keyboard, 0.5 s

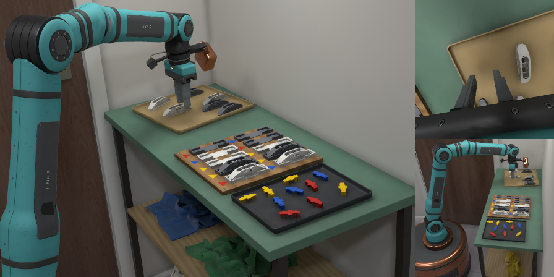R -132 687 1848, 0 100 -1, -53 1 85, 31. Camera 761, -4 40 91, 100 9 0

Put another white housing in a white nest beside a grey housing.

> a21 f20 w57 q1
